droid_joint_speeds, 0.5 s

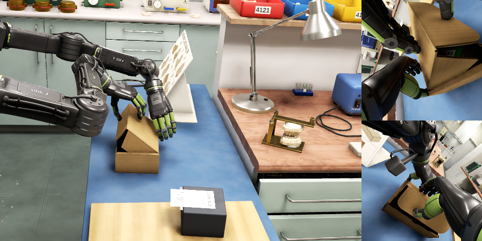R joints 72 6 -84 98 23 -98 90, 510 57 134, 20 -2 -98, 97 -12 20, 51, tips 15 14 125, 21 80 126, 4 80 125, -13 80 122, -28 83 110. L joints 74 18 -81 51 -72 56 96, 625 54 62, 30 -4 -95, 15 99 0, 52, tips 15 -13 125, 21 -80 125, 4 -80 125, -12 -81 122, -27 -83 109. Torso joints 439. Base. Camera 240 -1293 778, 29 86 -43, 96 -28 8

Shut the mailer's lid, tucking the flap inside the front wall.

[-0.04, 0.01, -0.14, -0.05, -0.15, 0.10, 0.08, 0.48, 0.000, 0.000, 0.000, 0.000, 0.002, 0.000, 0.000, 0.000, 0.000, 0.000, 0.000, 0.000, 0.000, 0.000, 0.000, -0.01, 0.00, 0.00, -0.01, 0.00, 0.00, -0.01, 0.47, 0.000, 0.000, 0.000, 0.004, -0.001, 0.002, 0.000, 0.000, 0.000, 0.000, 0.000, 0.000, 0.000, 0.000, 0.000, 0.003, 0.000, 0.000, 0.000]
